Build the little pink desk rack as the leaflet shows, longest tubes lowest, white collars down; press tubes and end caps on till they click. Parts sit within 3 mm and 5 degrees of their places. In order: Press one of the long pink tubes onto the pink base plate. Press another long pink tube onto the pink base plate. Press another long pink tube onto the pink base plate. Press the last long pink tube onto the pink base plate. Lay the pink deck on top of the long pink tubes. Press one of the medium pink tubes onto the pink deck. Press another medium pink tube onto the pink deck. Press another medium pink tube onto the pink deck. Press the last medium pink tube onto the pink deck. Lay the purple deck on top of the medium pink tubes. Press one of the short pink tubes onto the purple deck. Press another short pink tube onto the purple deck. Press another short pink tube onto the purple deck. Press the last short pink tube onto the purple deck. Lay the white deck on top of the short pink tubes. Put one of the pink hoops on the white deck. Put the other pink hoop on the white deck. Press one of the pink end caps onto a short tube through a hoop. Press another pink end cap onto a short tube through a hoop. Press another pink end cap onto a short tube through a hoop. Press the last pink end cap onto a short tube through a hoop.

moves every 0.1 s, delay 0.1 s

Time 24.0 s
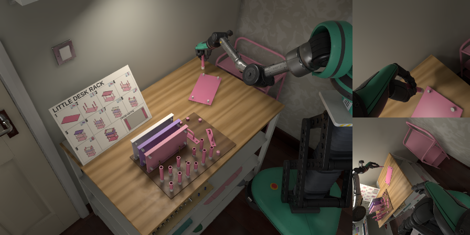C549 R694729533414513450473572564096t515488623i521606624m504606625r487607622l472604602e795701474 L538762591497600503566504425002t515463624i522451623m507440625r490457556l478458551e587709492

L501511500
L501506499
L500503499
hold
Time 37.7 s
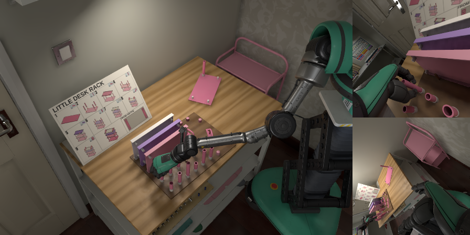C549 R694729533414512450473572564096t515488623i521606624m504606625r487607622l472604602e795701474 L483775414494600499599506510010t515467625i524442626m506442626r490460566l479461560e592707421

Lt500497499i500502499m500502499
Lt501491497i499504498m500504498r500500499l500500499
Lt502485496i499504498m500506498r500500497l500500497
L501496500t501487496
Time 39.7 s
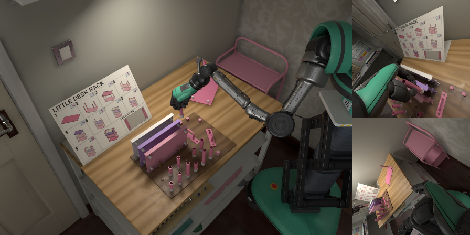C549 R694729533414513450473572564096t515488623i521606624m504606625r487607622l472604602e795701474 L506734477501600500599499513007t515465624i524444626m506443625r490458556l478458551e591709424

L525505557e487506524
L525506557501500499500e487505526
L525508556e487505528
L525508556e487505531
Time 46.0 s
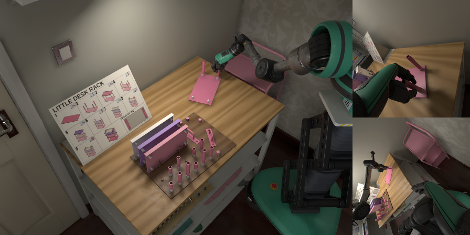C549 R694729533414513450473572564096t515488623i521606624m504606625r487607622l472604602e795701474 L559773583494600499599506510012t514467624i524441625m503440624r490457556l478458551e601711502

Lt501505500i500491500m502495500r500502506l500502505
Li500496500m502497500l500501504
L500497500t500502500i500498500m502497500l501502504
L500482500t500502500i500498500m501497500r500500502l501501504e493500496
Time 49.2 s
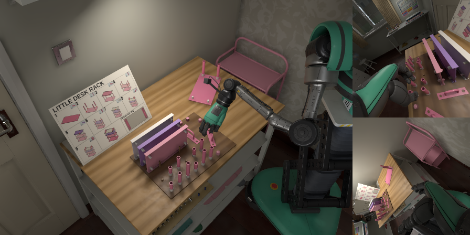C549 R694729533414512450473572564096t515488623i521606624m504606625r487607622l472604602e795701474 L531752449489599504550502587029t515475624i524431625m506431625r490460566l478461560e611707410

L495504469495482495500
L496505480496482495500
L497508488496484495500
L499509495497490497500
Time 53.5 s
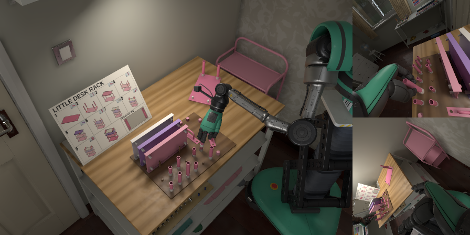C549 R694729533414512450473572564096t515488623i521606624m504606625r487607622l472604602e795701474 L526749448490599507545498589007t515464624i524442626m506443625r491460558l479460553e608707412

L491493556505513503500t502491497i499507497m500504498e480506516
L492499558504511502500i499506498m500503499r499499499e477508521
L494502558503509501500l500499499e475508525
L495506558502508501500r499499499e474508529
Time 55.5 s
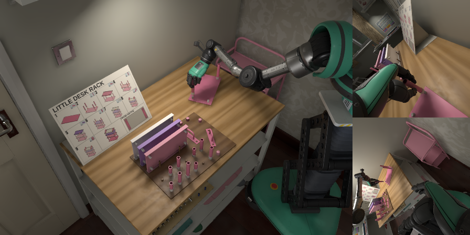C549 R694729533414513450473572564096t515488623i521606624m504606625r487607622l472604602e795701474 L521765542495600496574506566007t515465624i524442625m506443625r490457556l478458551e580708484

hold
hold
hold
L500500500
hold
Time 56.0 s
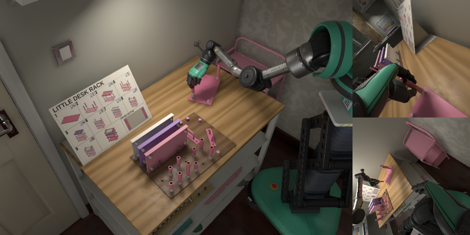C549 R694729533414513450473572564096t515488623i521606624m504606625r487607622l472604602e795701474 L521765542495600496574506566007t514465624i524442626m506443625r490457556l478458551e580708484

L501501500
L501504500500500501500
L502508500500500502500
L501509500500500502500
L500508500t503491497
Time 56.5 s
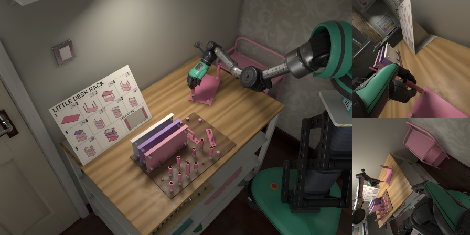C549 R694729533414512450473572564096t515488623i521606624m504606625r487607622l472604602e795701474 L521768542493600496574507567007t514465624i524442626m506443625r490457556l478458551e581709485

L500508500
L501509500
L501507500
hold
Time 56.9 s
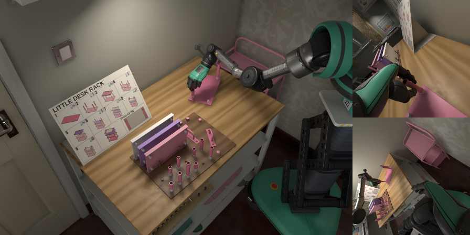C549 R694729533414513450473572564096t515488623i521606624m504606625r487607622l472604602e795701474 L521771542493600496574508566008t515465624i524442626m506443625r490457556l478458551e582709486

hold
hold
L499504500t503485495i498509496m500506497r500500501
L499509500t503481494i497511496m500508496
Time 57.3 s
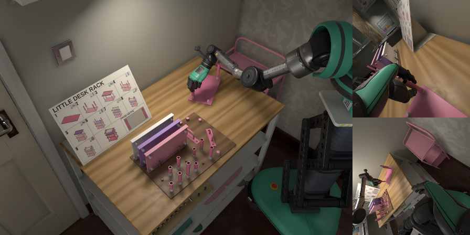C549 R694729533414513450473572564096t515488623i521606624m504606625r487607622l472604602e795701474 L521772542493600496574508566007t515465624i524442625m506443625r490457556l478458551e582709486

L500512500t503481493
L501513499t503480493i497512496
L501513499t503478491i497514494m499509496r500500499
L500509499t503476490i497516493m499509496
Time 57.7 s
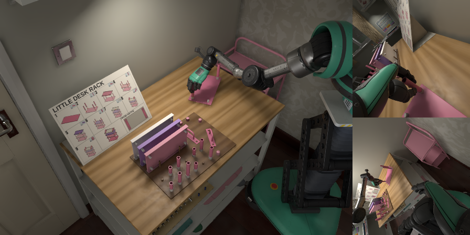C549 R695729533414512450473572564096t515488623i521606624m504606625r487607622l472604602e795701474 L521774542492600496574508567006t515464624i524441626m506444624r490457556l478458551e583709487

L500499500t504475489i497517493m499510496
L500491500
L499490500m500509496
L499491500t503478491i496516494m501507497
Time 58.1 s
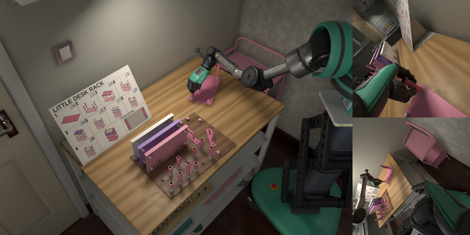C549 R694729533414513450473573564096t515488623i521606624m504606625r487607622l472604602e795701474 L521773542493600496574508566004t516464624i525442626m505447624r490457556l478458551e583709486

Lt503474489i495517493m501506496
L500494499500500501500
hold
Lm499505497
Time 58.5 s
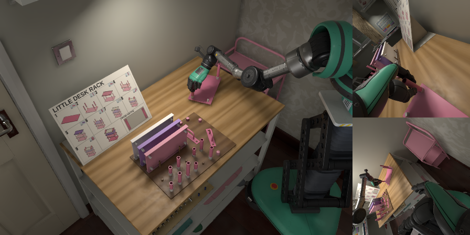C549 R694729533414512450473572564096t515488623i521606624m504606625r487607622l472604602e795701474 L521773542493600496574508566005t516464624i523441626m506447623r490457556l478458551e583709486

L499497500
L499499500
L500501499t502480492i499514494m500504498
L500501499t501493498i500505498m500501499
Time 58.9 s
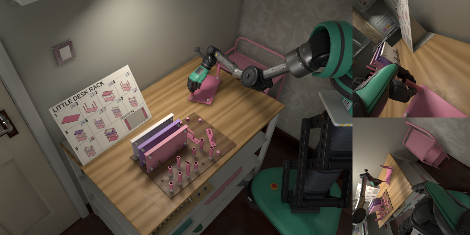C549 R694729533414513450473573564096t515488623i521606624m504606625r487607622l472604602e795701474 L521774542493600496574508566005t515464624i523441626m505446623r490457556l478458551e583709486

Lt500501500i500499500m501500500
Lt500502500i499498500m500499500
Lt501502500i499498500m500499500
Lt501502500i499498500m500498500
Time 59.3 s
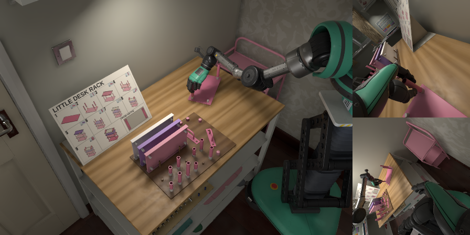C549 R694729533414513450473572564096t515488623i521606624m504606625r487607622l472604602e795701474 L521773542492600496574508566010t515467624i523439626m505444624r490457556l478458551e583709486

Lt500505500i499495500m500494500r500501501l500501501
Lt500506500i500494500m501489501r500501502
Lt499504500i501496500r500502506l500501504
Lm501495501r500501504l501501504
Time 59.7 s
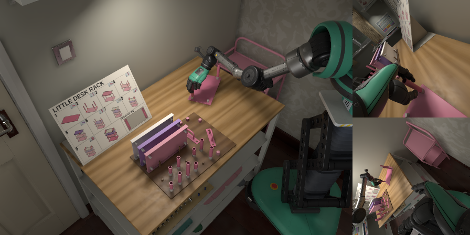C549 R694729533414512450473572564096t515488623i521606624m504606625r487607622l472604602e795701474 L521773542492600496574508566023t515472624i523433626m506435625r490458558l478460552e583709487

L501497500t500502500i501499499m500498500l501501506
L501483500t500503500i500498499m500498500r500502503e493497493
L500466499i500498500r500502503l500501504
L499456496503499501500m500498500r500501503l500500502
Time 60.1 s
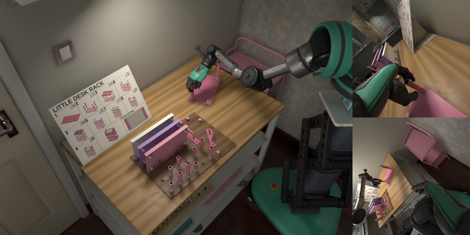C549 R694729533414512450473572564096t515488623i521606624m504606625r487607622l472604602e795701474 L521767542492600496574509566028t515475624i523432625m506432625r490461563l479461558e580708484

L498455491506497501500r500500502
L494463476509494502500
L490472461511492503500r500499502
L489484449510492504500
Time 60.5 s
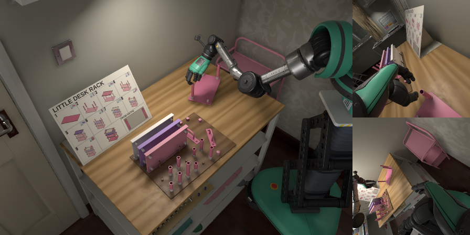C549 R694729533414512450473572564096t515488623i521606624m504606625r487607622l472604602e795701474 L519752534489599507569503572029t515475624i523431626m506431625r490460565l478461559e577709470

L489491445508493503500
L490496443505493503500
L490498444503493502500e510503454
L492500444502493502500e512501457
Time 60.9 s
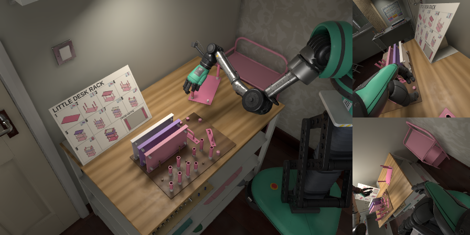C549 R694729533414512450473572564096t515488623i521606624m504606625r487607622l472604602e795701474 L515749512484598515562498578029t515475624i523431626m506431625r490460566l478461559e580711450

L493501444502493502500e515501460
L494501444501493501500e518500464
L494501444501493501500e518499467
L495501445500493500500e519498469
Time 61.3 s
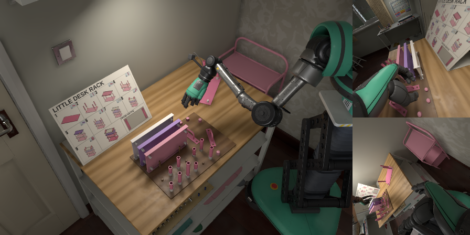C549 R694729533414513450473572564096t515488623i521606624m504606625r487607622l472604602e795701474 L512749489481597516555497584029t515475624i523431626m506431625r490460566l478461559e587711434

L496502444499493500500e519498472
L497501445499493499500e518496475
L498501445499492499500e517495477
L498501446498491499500e515495479
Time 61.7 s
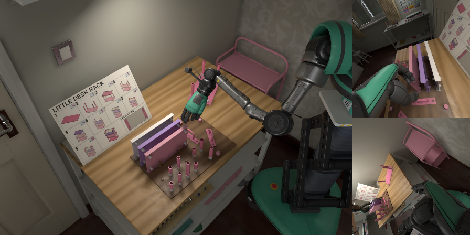C549 R694729533414512450473572564096t515488623i521606624m504606625r487607622l472604602e795701474 L511750466480597514546497589029t515475624i523431626m506431625r490460566l478461559e595710423

L498501445497491498500e513495482
L499501445497490497500e511494484
L499500445497489496500e508493487
L500501445496488495500e504493490
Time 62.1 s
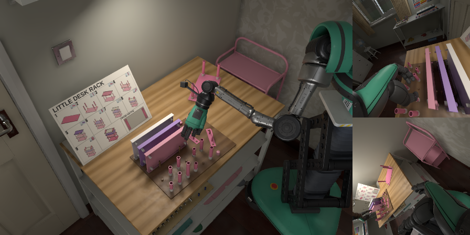C549 R694729533414513450473572564096t515488623i521606624m504606625r487607622l472604602e795701474 L510751443483598508533498594029t515475624i523431626m506431625r490460566l478461559e599708417

L500501447495486494500e500493493
L501502453494485493500e494494497
L500504462495484492500e488495502
L499508474495485492500
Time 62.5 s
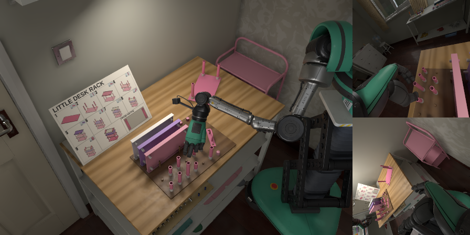C549 R694729533414512450473572564096t515488623i521606624m504606625r487607622l472604602e795701474 L511752423492600499513502599029t515475624i523431626m506431625r490460566l478461559e597705415

L499510485495487492500
L500511494497492495500
L500510499
L500506500
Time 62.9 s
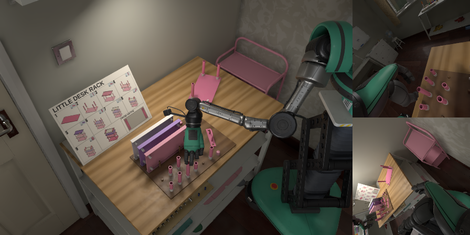C549 R694729533414513450473572564096t515488623i521606624m504606625r487607622l472604602e795701474 L511757419500600494501506600029t515475624i523431626m506431625r490460566l478461559e593705419

L500503500
hold
hold
hold
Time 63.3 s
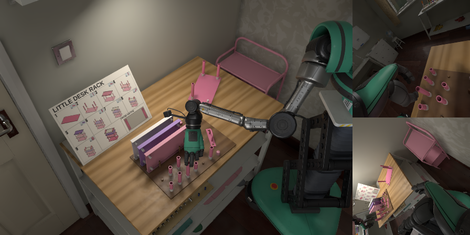C549 R694729533414513450473572564096t515488623i521606624m504606625r487607622l472604602e795701474 L511757419500600494501506600029t515475624i523431626m506431625r490460566l478461559e593705419

L500509501t500499500i500501500
L500519500t500495499i500504499m500502500r500500499
L500526500t500498500i500503500r499500500
L500528500t500498500i500502500m500501500r499500500
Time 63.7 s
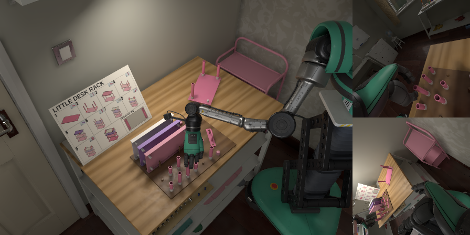C549 R694729533414512450473572564096t515488623i521606624m504606625r487607622l472604602e795701474 L511764419500600494501506600024t515472624i523434625m506432625r490460566l478461559e593707421

L500530501t501494499i500503499m500503499r500500498l500500499
L500528500t500499500i500501500m500501500r501500500l501500500
L500517500t500495499i500503499m500503499r500500499l501500499
Lt499503501i500498501m500500501r500500501l500500501
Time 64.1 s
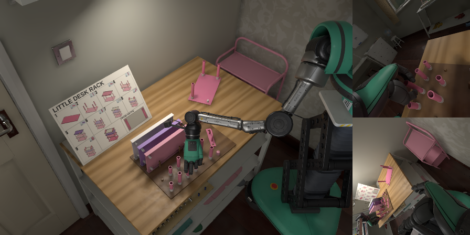C549 R694729533414513450473572564096t515488623i521606624m504606625r487607622l472604602e795701474 L511774419500600494501506600020t515470624i523436625m506434625r490460565l479461559e593709424

hold
Lt500501501i500501501m500501501
Lt500496500i500505500m500505500
L500500500t500495500i500506500
Lt500495500i500507500m500505500
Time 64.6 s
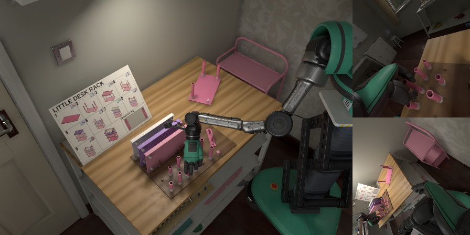C549 R694729533414513450473572564096t515488623i521606624m504606625r487607622l472604602e795701474 L511774419500600494501506600016t515469624i523438626m506437625r490460566l478461559e593709424

Lt500496500i500506500m500505500
Lt500498500i500507499m500505500
Lt500501500i500501499m500505500
Lt500497499i500503499m500501500
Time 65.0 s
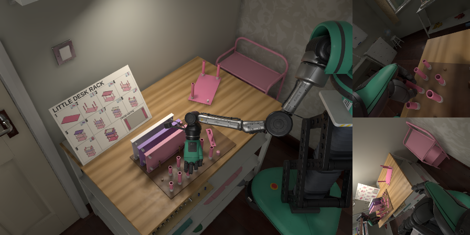C549 R694729533414512450473572564096t515488623i521606624m504606625r487607622l472604602e795701474 L511774419500600494501506600010t515467625i524443626m506443626r490460566l478461560e593709424

Lt501490497i499504498m500502498r500500499l501500499
Lt502484496i499507498m500503498r500500497l501500497
L500497500t502487496m500504498
L501482501500503501500t502489497r500500497e502494489
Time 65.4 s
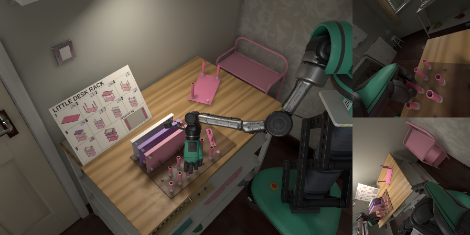C549 R694729533414513450473572564096t515488623i521606624m504606625r487607622l472604602e795701474 L511774419500600494501506600007t514465624i524443626m506443625r490460564l479461558e593709424

L502466503500507501500i498508498r500500497l501500498
L504460508501512502500m500505498l501499498
L507463514502516503500t502488496i498509497m499506497r500500497l501499498
L510469522503518504500t502486495r500500497l500500498
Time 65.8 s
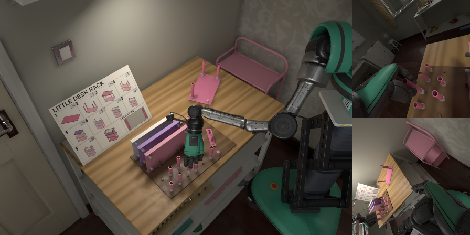C549 R694729533414513450473572564096t515488623i521606624m504606625r487607622l472604602e795701474 L512762422497600495513505599007t514465624i525443626m507443625r490460561l479460555e598706416

L511474530503519503500i497510496l500500498
L513481540503519503500t503485495r500499497l500500498e512497490
L514486547503518502500l500499498e508498494
L515492550503517502500e504501499
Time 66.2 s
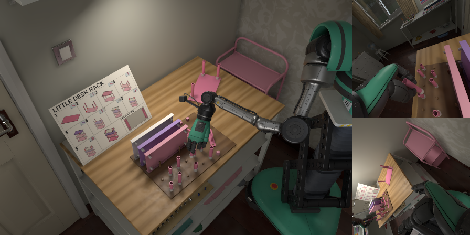C549 R694729533414512450473572564096t515488623i521606624m504606625r487607622l472604602e795701474 L517752435491600501538503592006t514465624i524443626m505444625r490460558l479460553e604705411

L515495553502516502500e500504504
L515500554502514501500r499499499l500499499e496506508
L514501554502513501500e492506511
L513504553502512500500e489507514
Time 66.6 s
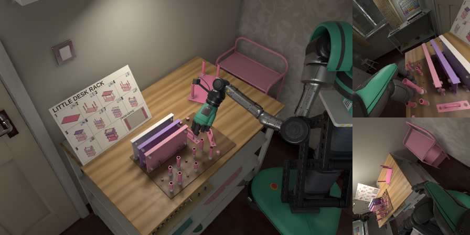C549 R694729533414512450473572564096t515488623i521606624m504606625r487607622l472604602e795701474 L523750457489599506557502582006t514465624i524443626m505444625r490459556l478459551e602707414

L513506553501511500500r500498499e487508517
L513507553501511500500e485508520
L513507554501511500500e484508522
L513508554500510499500e483508526
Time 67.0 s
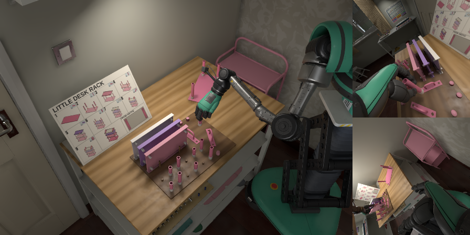C549 R694729533414513450473572564096t515488623i521606624m504606625r487607622l472604602e795701474 L528753479489599508569501572006t514465624i524443626m505444624r490457556l478458551e596710422

L513508553500509499500e482508529
L513508553500509499500t503488497m501503499e483507532
L513509553499509499500t503487496m501504498e484508534
L512508554498509499500t503486495i498511496e485506538
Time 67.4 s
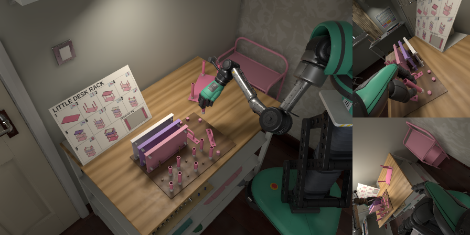C549 R694729533414513450473572564096t515488623i521606624m504606625r487607622l472604602e795701474 L533756501491599509578501562007t514465624i524443626m506444625r490457555l478458551e589713435

L513508554498509499500m500504498e486505540
L513507554497510499500
L514508553496510499500
L512508545494511499500
